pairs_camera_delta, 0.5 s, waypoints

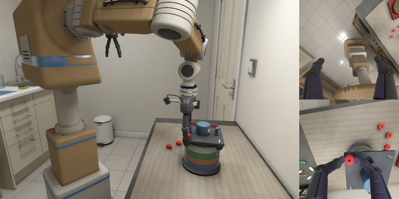R 136 128 686, 1 97 26, 34 -25 91, 17, tips 0 -17 145, 0 17 146. L -214 -261 1095, 1 97 25, 65 18 -73, 126, tips 0 75 146, 0 -74 147. Base. Camera 467, -2 -97 -25

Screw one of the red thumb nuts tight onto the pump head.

R: position x=+2 y=-1 z=+0 rotation rx=+0.0 ry=+16.4 rz=+4.2 grip=-15 thumb thumb_x=+0 thumb_y=+6 thumb_z=-2 index index_x=+0 index_y=-9 index_z=-3 | L: position x=+0 y=+0 z=+0 | base forward=+0 left=+0 turn_left=+0.0
